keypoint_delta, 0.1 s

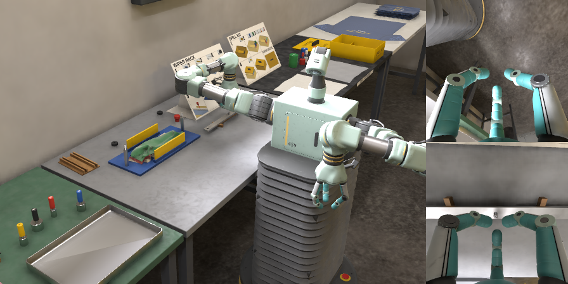R 80 945 2104, 0 100 0, 89 0 45, 19, tips 0 -17 132, 15 9 132, -15 9 132. L 355 851 1182, 0 100 0, 83 0 -56, 31, tips 0 23 147, 20 -12 147, -21 -12 146. Base. Camera 1822, 0 48 88, 100 0 0

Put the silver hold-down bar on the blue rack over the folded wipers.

R500524498503500501495500497t500500499i499500500m501499500 L500500500503500497496500502i500500500m500499500 B500500500
